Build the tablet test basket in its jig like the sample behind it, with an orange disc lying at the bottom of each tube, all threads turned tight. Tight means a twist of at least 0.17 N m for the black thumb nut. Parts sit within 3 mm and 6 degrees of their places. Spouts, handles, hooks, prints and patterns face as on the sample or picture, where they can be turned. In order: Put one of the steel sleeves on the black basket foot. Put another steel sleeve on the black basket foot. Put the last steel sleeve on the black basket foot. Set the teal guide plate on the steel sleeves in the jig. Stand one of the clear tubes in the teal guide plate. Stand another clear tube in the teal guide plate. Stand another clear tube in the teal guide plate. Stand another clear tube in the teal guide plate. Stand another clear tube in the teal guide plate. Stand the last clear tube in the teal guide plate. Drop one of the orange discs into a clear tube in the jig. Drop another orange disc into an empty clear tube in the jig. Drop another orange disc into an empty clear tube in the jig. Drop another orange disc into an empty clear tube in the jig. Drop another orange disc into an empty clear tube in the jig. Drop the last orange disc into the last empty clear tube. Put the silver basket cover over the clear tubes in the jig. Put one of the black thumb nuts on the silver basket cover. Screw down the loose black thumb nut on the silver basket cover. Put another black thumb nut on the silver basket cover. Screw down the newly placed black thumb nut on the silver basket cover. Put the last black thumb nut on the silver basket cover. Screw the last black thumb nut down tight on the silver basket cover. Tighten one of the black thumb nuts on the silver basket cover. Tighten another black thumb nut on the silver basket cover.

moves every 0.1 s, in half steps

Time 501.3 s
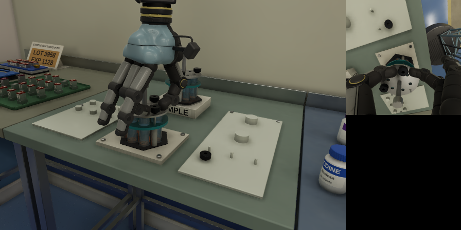C522 R491550376500600500428500430025t500473657i530601673m500522660r470602673e474371409

R500500500500390500500t500501500i500515491m500501500r500514491
R500498500500392500500i500518488r500514490
R500498500501404498500i500514490r500512491
R501500498501444498500i500509493r500510492
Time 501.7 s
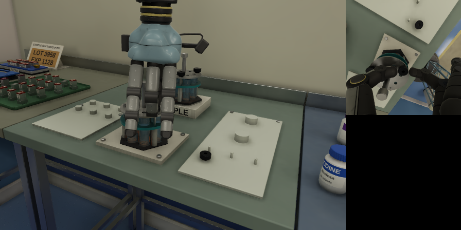C522 R491550376500600500499500400026t500474657i530619662m500523660r470617664e456381423

R500500500500482500500i500505495r500507494
Ri500503497r500504496
hold
Rt500502501m500498500r500503497
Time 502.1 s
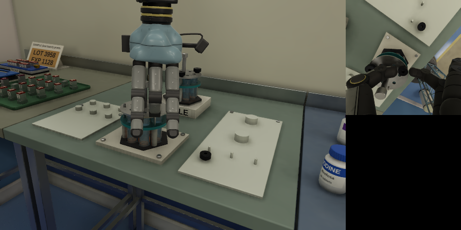C522 R491550376500600500507500400026t500474657i530620661m500523660r470620661e454382424

R498500499500502500500t500505501m500495500
R501500498500504500500t500505500m500495500
R500500500500506500500t500501500m500495500
R500500500500516500500t500501498m500497498
